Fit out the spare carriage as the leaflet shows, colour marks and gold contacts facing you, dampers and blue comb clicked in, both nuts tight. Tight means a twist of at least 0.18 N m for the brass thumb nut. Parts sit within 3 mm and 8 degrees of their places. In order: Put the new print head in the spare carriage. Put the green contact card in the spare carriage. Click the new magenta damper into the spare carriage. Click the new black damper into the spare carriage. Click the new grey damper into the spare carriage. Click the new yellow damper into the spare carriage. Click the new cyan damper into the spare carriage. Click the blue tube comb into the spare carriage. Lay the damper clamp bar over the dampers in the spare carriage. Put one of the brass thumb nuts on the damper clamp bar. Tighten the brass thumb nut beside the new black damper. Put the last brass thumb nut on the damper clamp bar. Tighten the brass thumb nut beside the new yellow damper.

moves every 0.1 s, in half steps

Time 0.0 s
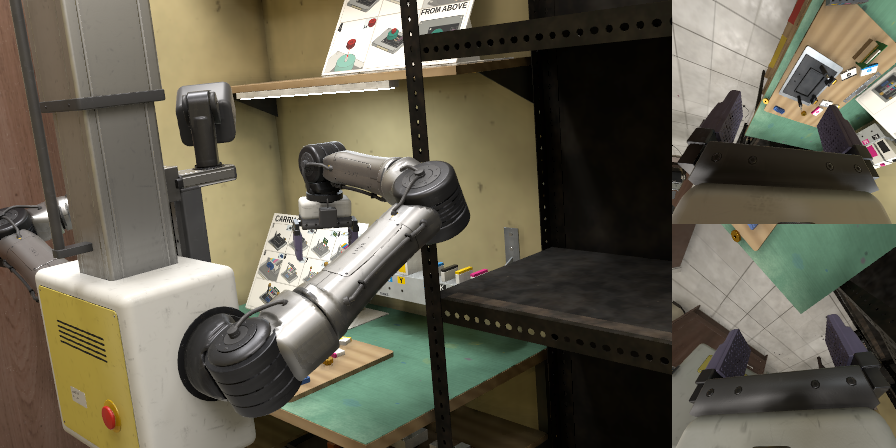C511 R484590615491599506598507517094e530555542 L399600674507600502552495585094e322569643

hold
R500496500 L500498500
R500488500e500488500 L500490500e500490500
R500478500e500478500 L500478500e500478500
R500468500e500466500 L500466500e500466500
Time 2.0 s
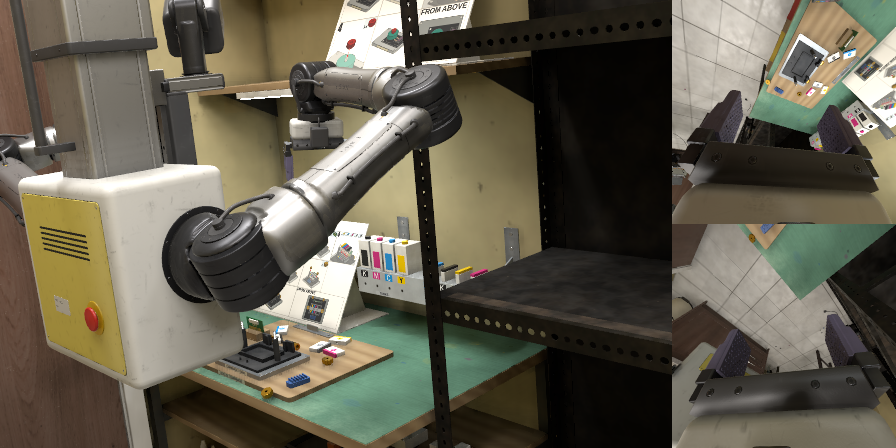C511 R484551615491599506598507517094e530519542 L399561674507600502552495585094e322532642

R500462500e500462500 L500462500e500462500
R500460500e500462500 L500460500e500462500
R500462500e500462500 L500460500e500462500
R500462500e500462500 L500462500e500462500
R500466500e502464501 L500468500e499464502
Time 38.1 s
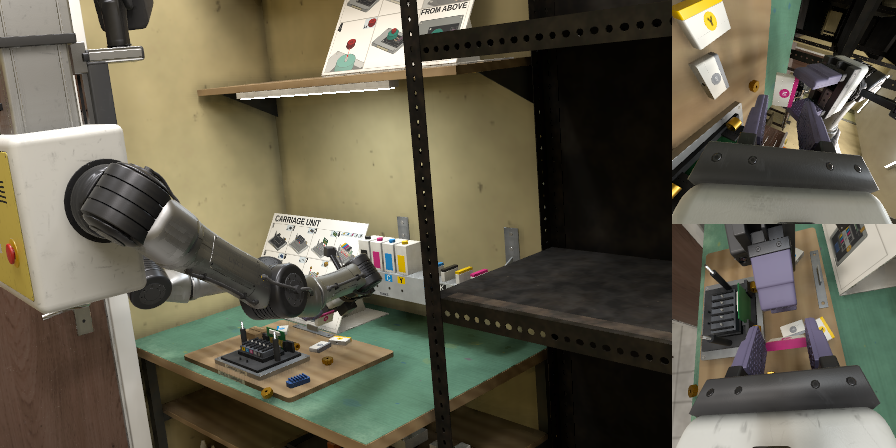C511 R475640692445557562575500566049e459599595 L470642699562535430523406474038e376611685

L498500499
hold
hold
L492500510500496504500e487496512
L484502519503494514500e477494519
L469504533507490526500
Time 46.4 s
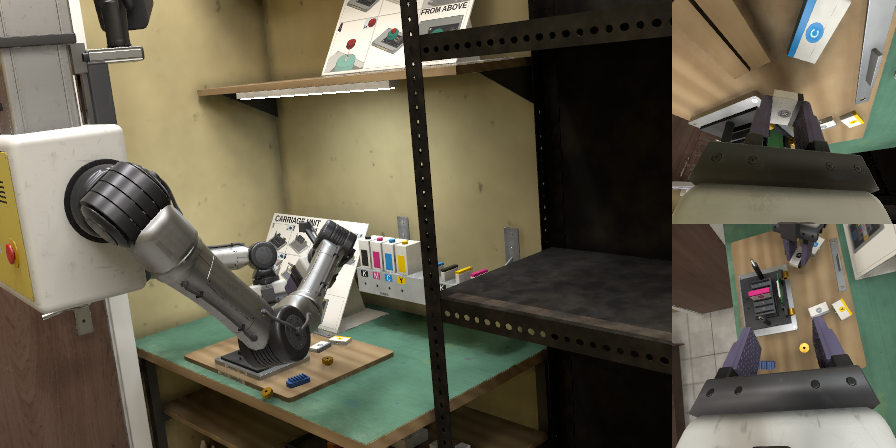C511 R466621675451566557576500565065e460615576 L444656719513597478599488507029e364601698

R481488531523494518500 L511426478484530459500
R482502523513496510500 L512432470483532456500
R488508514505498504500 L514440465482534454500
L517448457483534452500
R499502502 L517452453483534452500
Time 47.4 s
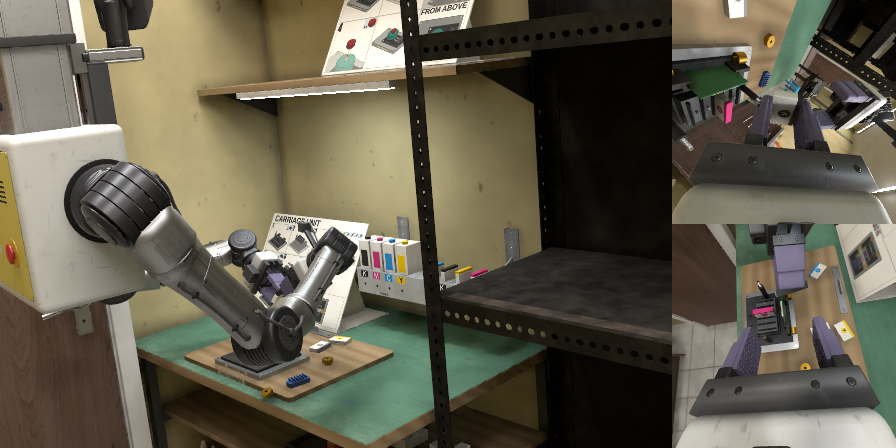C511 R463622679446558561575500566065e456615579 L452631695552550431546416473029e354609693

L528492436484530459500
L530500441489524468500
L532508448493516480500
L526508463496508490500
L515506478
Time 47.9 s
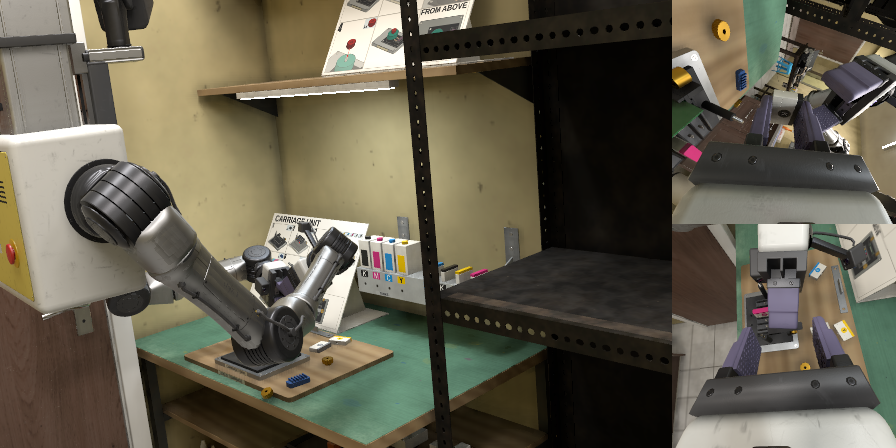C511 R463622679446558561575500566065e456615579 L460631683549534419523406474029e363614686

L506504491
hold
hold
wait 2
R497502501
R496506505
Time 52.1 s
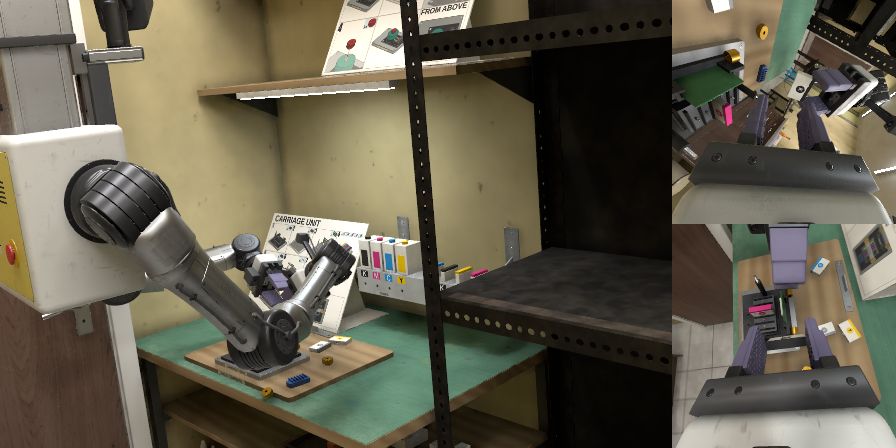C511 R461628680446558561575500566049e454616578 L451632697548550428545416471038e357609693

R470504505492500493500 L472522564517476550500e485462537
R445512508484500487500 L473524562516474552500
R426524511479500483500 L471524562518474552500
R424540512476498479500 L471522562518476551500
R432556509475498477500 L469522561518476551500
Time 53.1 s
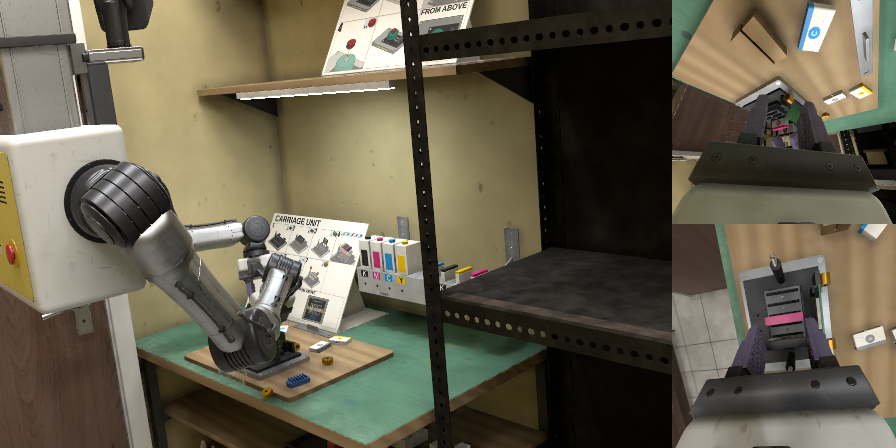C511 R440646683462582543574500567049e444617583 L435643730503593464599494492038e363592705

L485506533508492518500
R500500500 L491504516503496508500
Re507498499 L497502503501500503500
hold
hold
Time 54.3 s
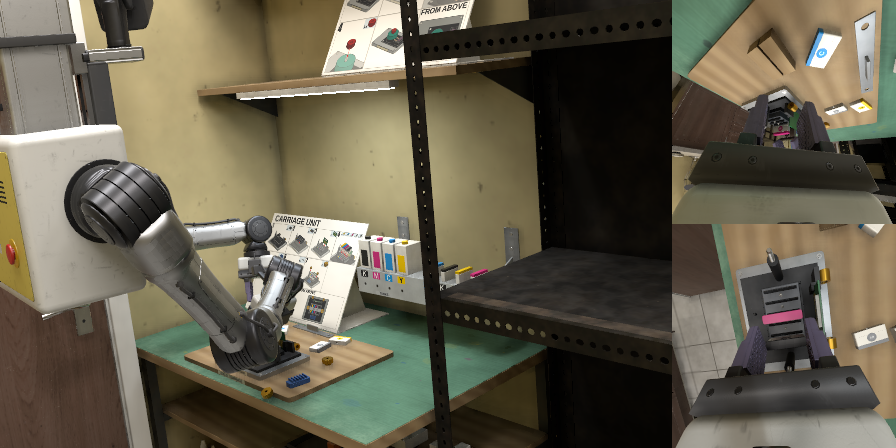C511 R440648683462582543575500566049e445617583 L434643733498594466600500494038e366590706

R500510500
R500510500
R500512500
R500512500
R500518500
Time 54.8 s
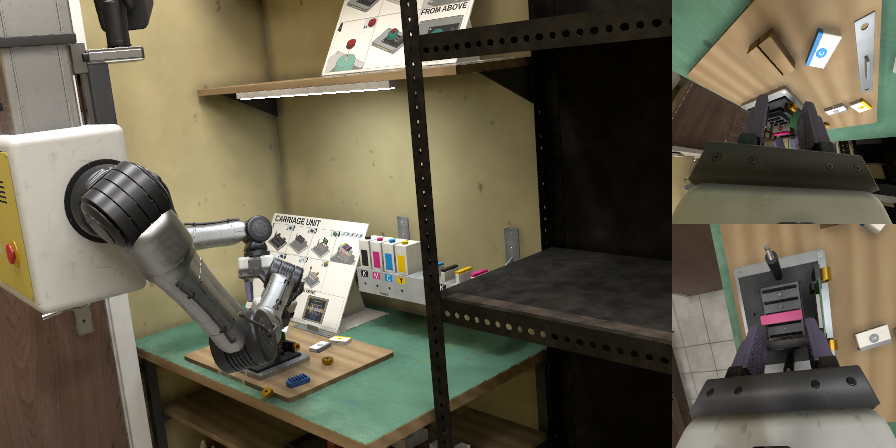C511 R440649683462582543575500566049e444617583 L434643733498594466600500494038e366590706

L500500500
R500518500
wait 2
R500508500
R500502500498500499513
R500500500
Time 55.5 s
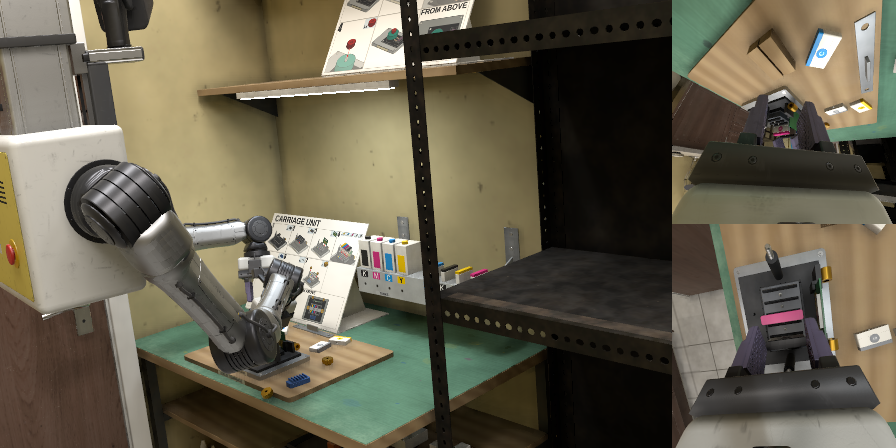C511 R440649683462582543575500566049e444618583 L434643733498594466600500494038e366590706

hold
hold
hold
hold
hold
hold
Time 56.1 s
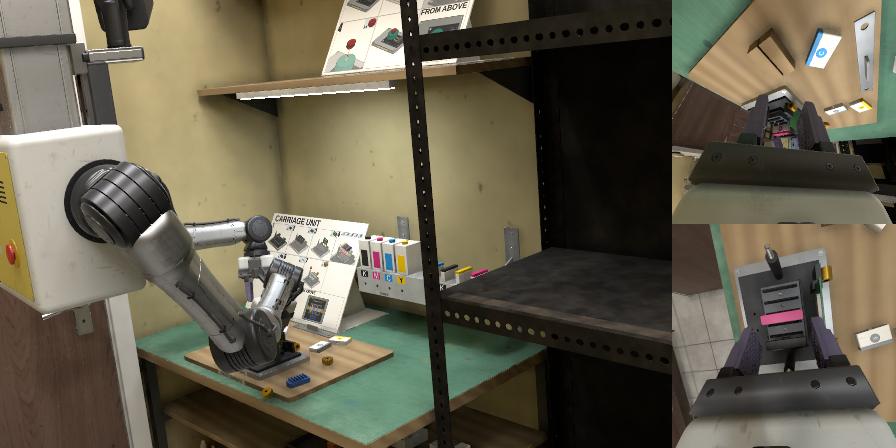C511 R440649683462582542575500566062e444617583 L434643733498594466600500494038e366590706

R503492499 L510502491500502500500
R503480497 L524502477502506501503
R515466489502502501500 L544504460504516500500
R529456477 L561508445508524497500
R546456460502504501500 L572512434509530495500
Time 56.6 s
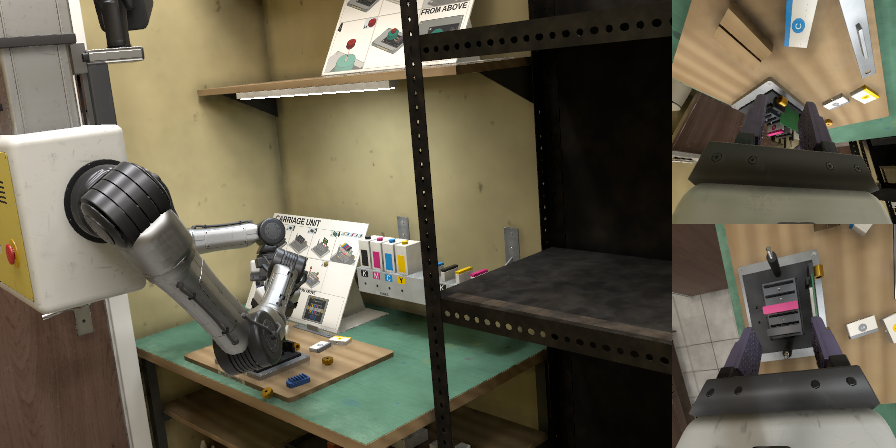C511 R444641680462582544576500566062e447618581 L444645724495595470598499481041e372591703

R557460450504506501500 L575514431510534497500
R567472441503506503500e538512449 L575518431510536497500
R570482438503506503500e540510445 L575522431510536496500
R570488440503506503500 L572530434510536496500
R560492447501506503500 L566538438510534497500
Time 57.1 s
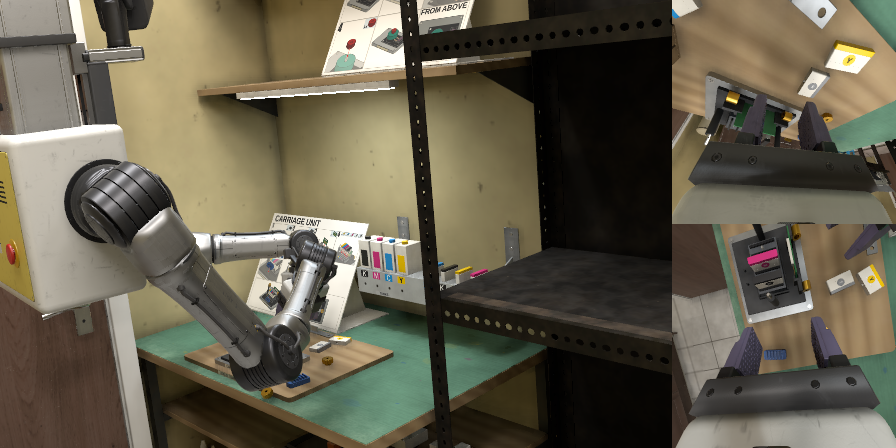C511 R462635664463579548579500561062e456621568 L464651705490598482586499450041e389593694

R546496460 L552544452508526497500
R529498475502502501500 L537546467506518496500
R513500490 L518538483
L505524493500504500500
L500512500
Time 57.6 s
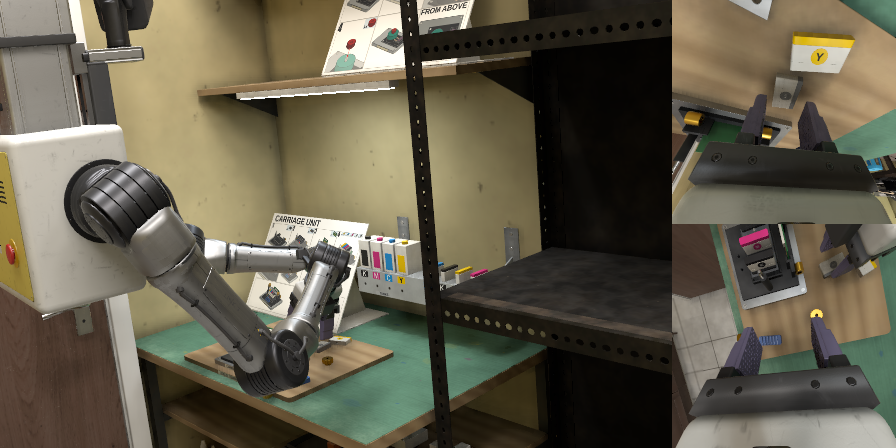C511 R468635659463579550580500560062e459621563 L471660699489598486580500440041e399594685

hold
hold
L500500500
R500500500
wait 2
L500506500
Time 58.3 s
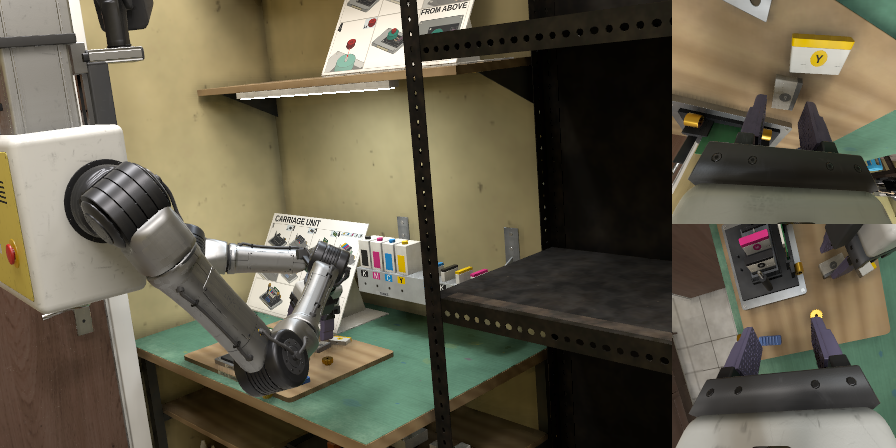C511 R468635660463579550580500560062e459621563 L471661699490598486580500440041e400594684

L501512503
L502520501
L502524501503500499484
L500522500
L498516499500500500500
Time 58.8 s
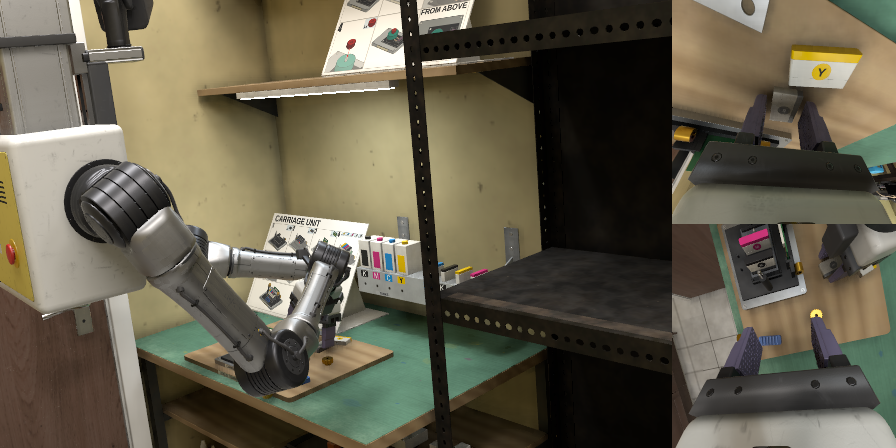C511 R468635659464579550580500560062e459621563 L471665699490599487580500440041e402595682

L499508502
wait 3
L500500500500500500495
hold
hold
R507498514501498503503 L500492500499500497500
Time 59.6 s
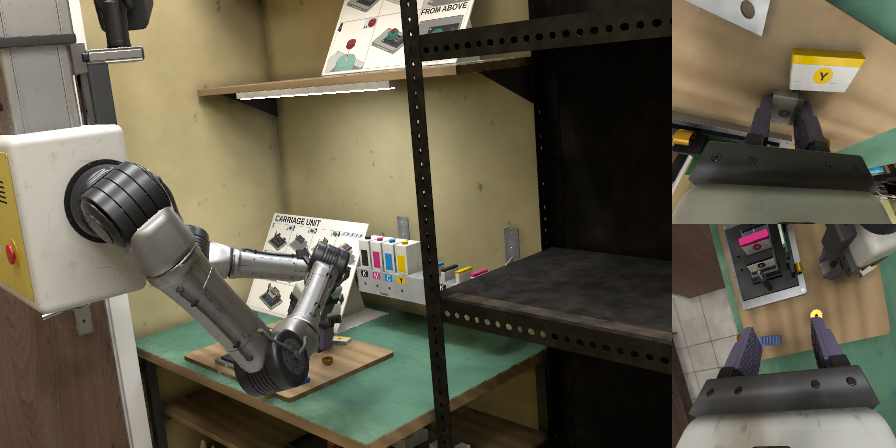C511 R468635660463579550580500560062e459621563 L471666699490599486580500440029e402595681

R516492530507498505500 L500482500494500493500
R527484556513496510500 L499470502484502485500e466502531
R536480577518494514500 L501462498476506475500e452506539
R539478591521492517500 L499462497467508465500e441514534
R533484593521492517500 L499464497459508458500
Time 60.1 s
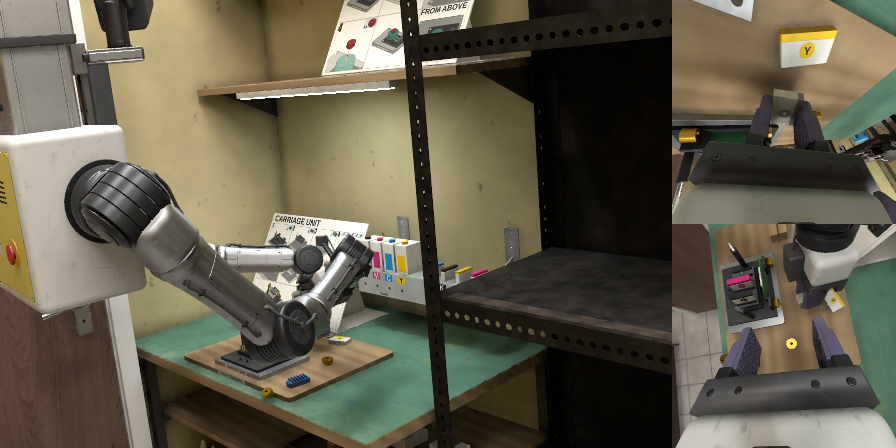C511 R476631678451566557577501564065e462613577 L471658699510594466574470439029e392597688

R518500583518494514500 L497466497456508454500
R503514566513496510500 L497468497457508452500
R494520541507498505500 L497466497457508452500
R492518520 L497466497458510455500
R494510509 L498464495458510455500
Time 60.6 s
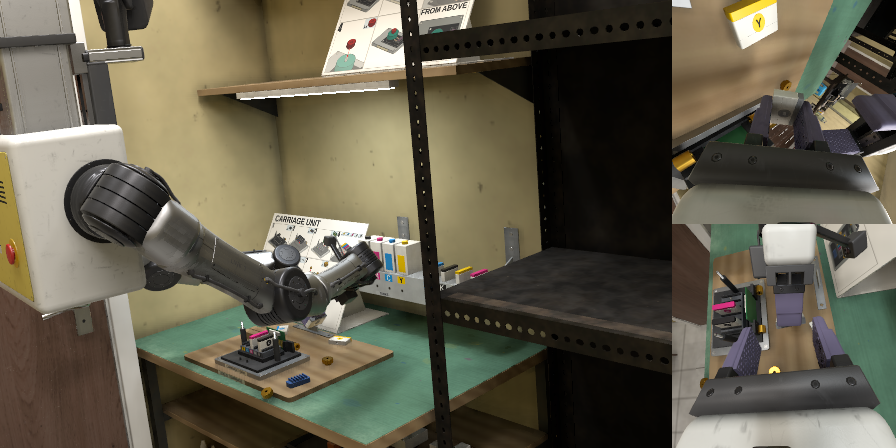C511 R476634691445558561575500567065e462601592 L470648698540562432545422456029e383602690

L499466491460508456500
L509474484469506466500
L515486478477504476500
L518496477486502486500
L513504484
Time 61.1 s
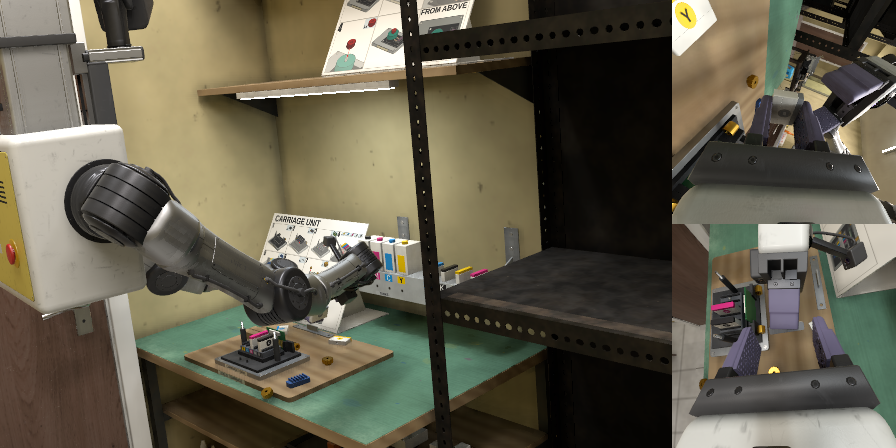C511 R476634691446558561575500566065e461601592 L473644694549534420523406474029e387604686

L506504490
hold
hold
hold
L500500500500502500500
hold
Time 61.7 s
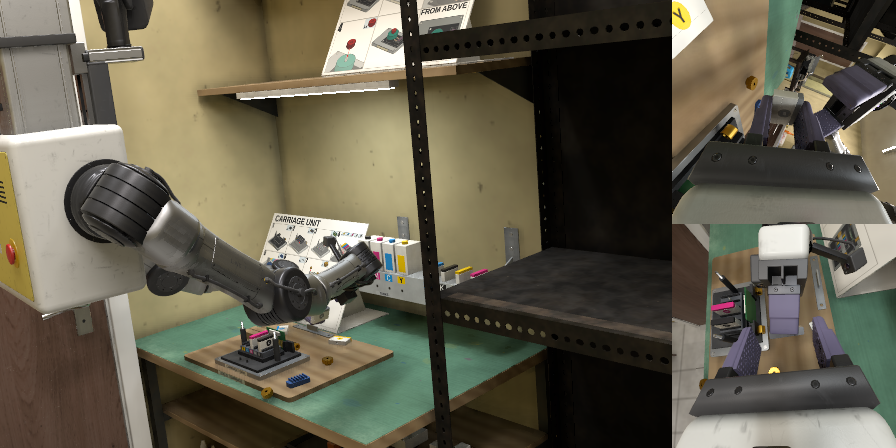C511 R476634691446558561575500566065e461601592 L473644693549534420523406474029e388604685

hold
hold
R497506503
R495512507502500501500
R490516513
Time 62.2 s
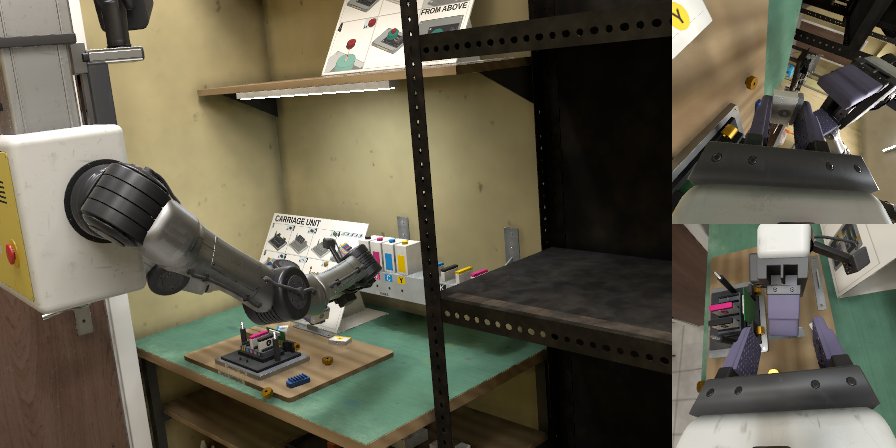C511 R475636692446557561575500566065e461600592 L474644693549534419523406474029e388604685

R487520516500500500477
R488518514
R492514510
hold
hold
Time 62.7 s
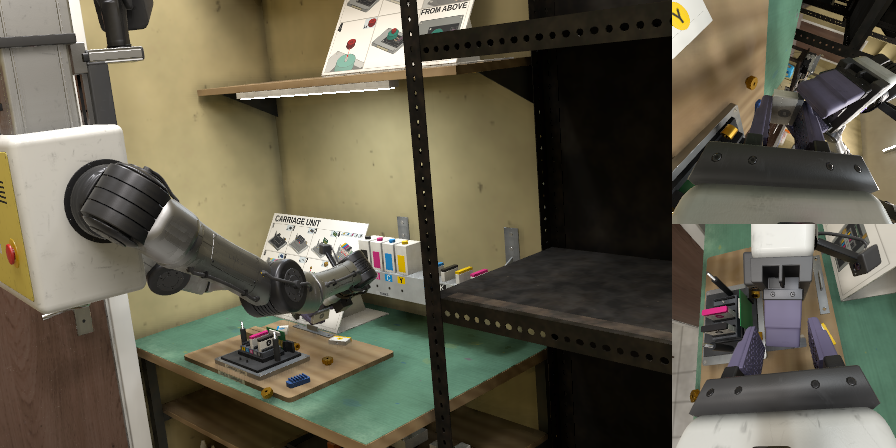C511 R473639695446557561575500567051e459598596 L474644693549534419523406474029e388604685

hold
L500500500
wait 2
R500500500503500499490 L499500502500500500510
L499500502500500500509
hold
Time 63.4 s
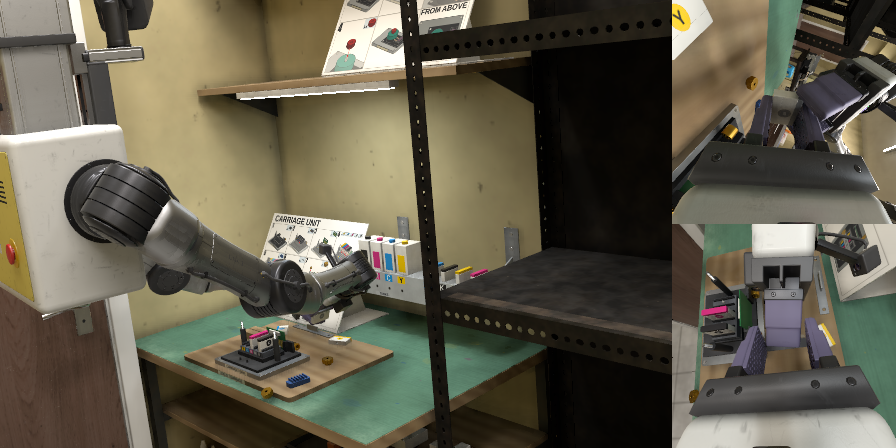C511 R473639695446557562575499566049e459598596 L474644693549534420522406474033e388603685

R500500500500500500500
hold
hold
L496496505
L485492516
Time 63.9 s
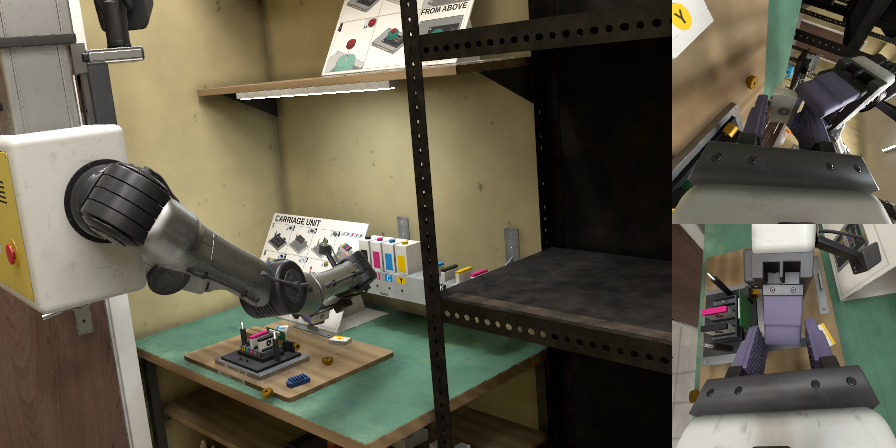C511 R473639695446557562575499566049e459598596 L473644694549534419522406474038e388603685

R504502495 L478488523
R512506486 L476488527
R515508484 L484492519
R508506490 L492496510
hold
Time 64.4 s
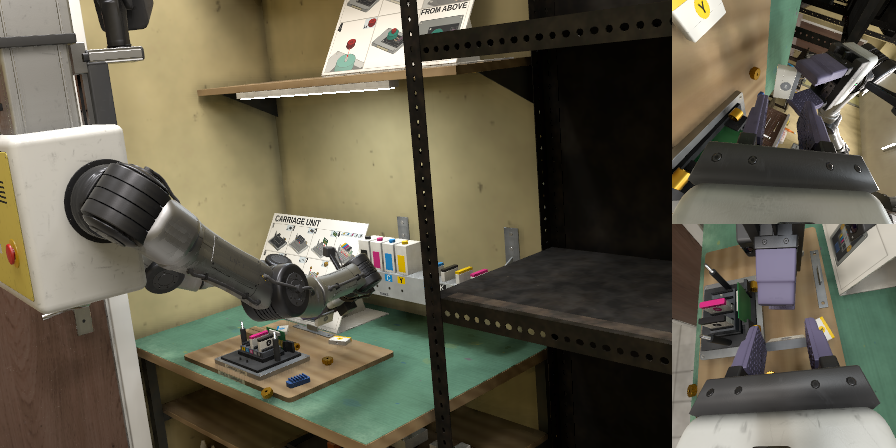C511 R475640692446557562575499566049e460599594 L469641699549534419523406474038e384603688

hold
R500500500
L499500502499496504500
L498500510498490510500
L494500519496482520500
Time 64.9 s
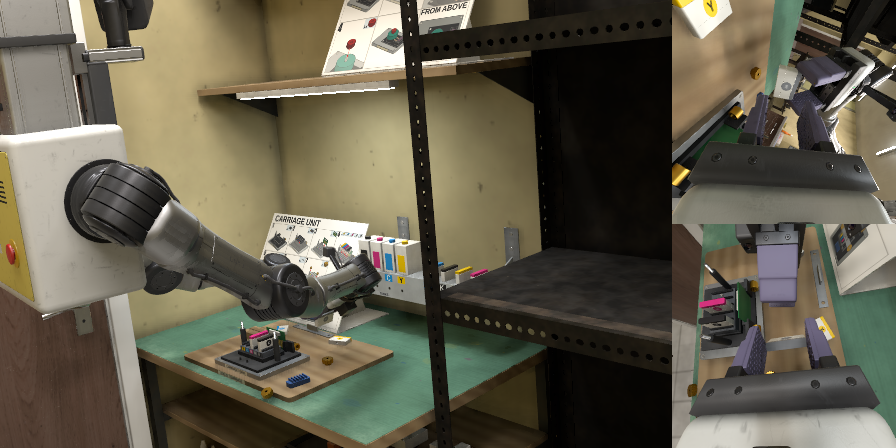C511 R475640692446557562575499566049e460599594 L468641700550535421527407476038e383604688

L491500529494472532500
R496494500 L489500532491464539500e452506517
R488486497498500499500 L489502532491458544500
R472476495495500496500 L490500530491456544500
R451464493490500492500 L491500529489456543500
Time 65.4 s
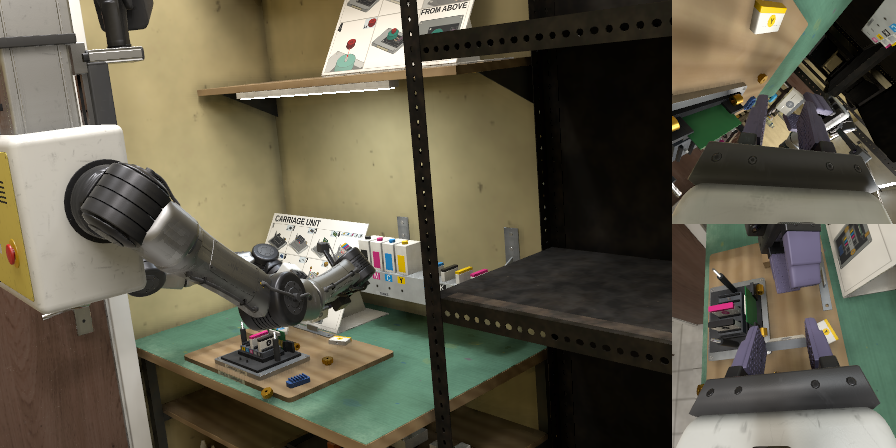C511 R471636691447560560575499566049e459603592 L466641708560551438565424501038e372605692

R431462489487500488500 L491500529487454542500
R416470488486500488500 L491500529488452540500
R408486487484500487500e474528485 L491500529486450535500
R406502486482500486500 L491500529484446530500
R416524488482498486500 L491498529485444526500
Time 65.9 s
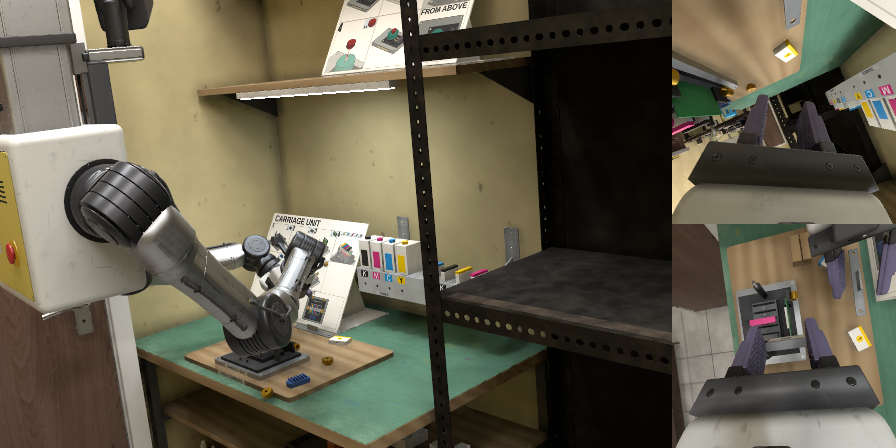C511 R448632688456575550575500566049e451612586 L463641716564565459576452544038e363604695

R426544490484498487500 L491498529486444524500
R445554491487500488500 L490498530485442522500
R466556493492500493500 L491498529484442519500
R484548496495500496500 L492498529483442515500
R494530500 L492498529481440510500
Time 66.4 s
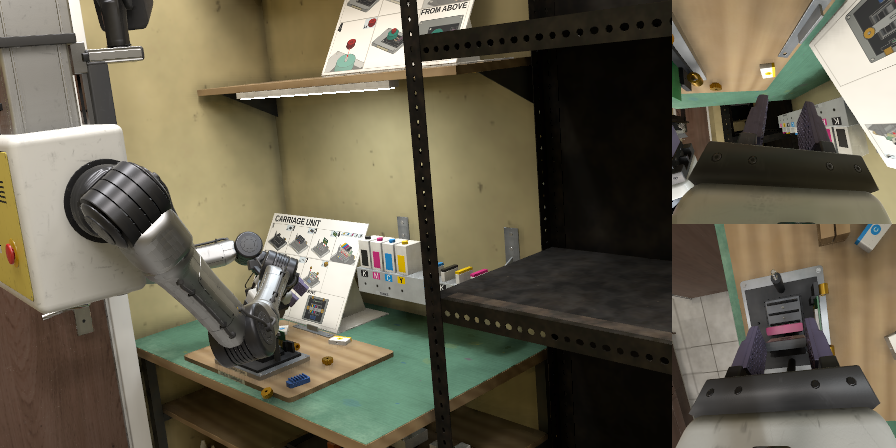C511 R438645686462582543575500566049e444616586 L461641723567572482552471580038e356605697

R499514502 L492496529481440505500e478504500
R500504500 L490496530480440501500
L490496530482440497500
L490496530483440495500
L492496531483440493500e499532470
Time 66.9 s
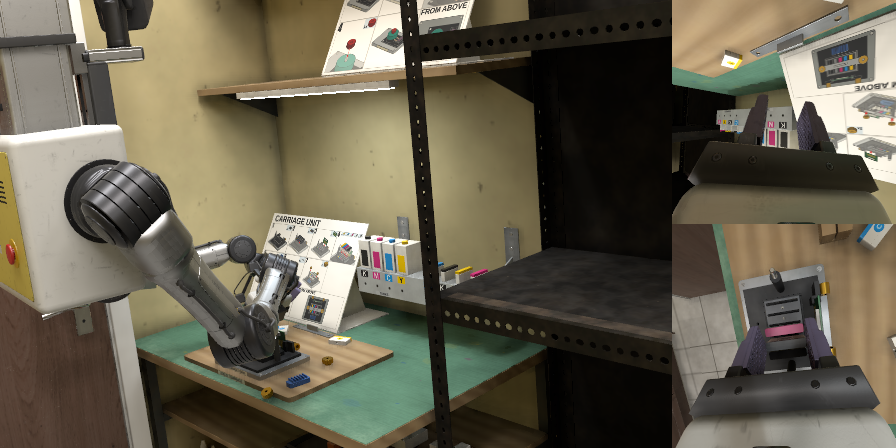C511 R438646686462582543575500566049e444616586 L458640731569571508501488599038e351608695

L490496535483442493500e517548448
L488500530485452494500e528548442
L488500523491466496500e526536452
L493500517494480498500e521522470
L497500507
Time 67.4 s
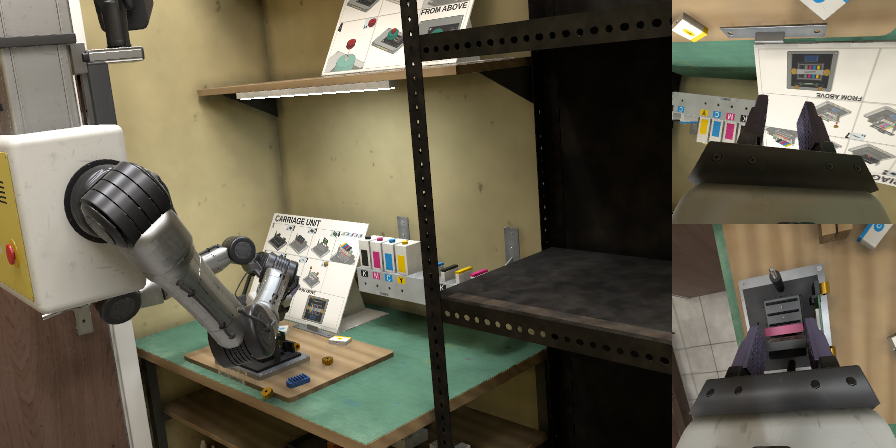C511 R438646686462582543575500566049e444616586 L456639739566570526464500593038e356617683

hold
L500500500
hold
R498502499
R497504501
R497506501
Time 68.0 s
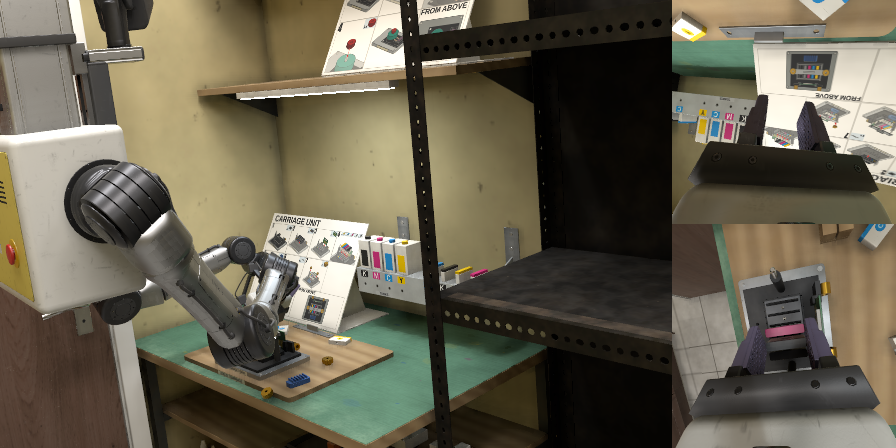C511 R437647686462582543575500566049e443616586 L455639739566570526463500593038e357618683

R500508500
R500510500
R500512500
R500510500
R500510500
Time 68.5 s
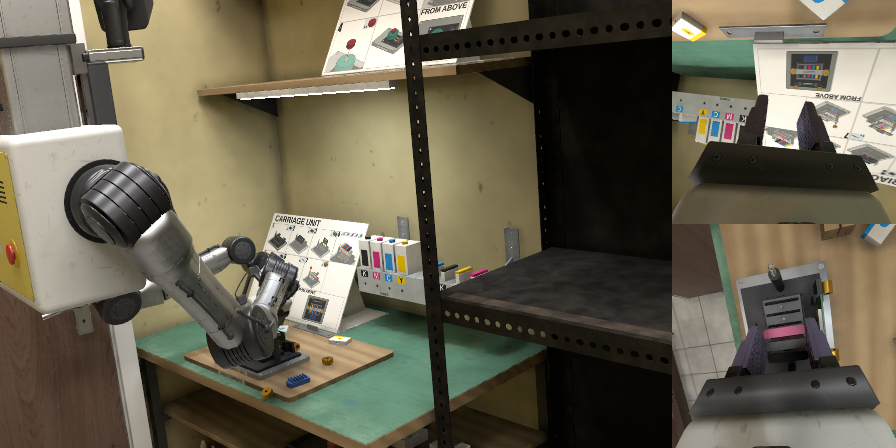C511 R437649686462582543575500566049e443616586 L455639739566570526463500593038e357618683

R500514500
R500518500498500499500
R501520498
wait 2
R500510500
R500502500500500500513
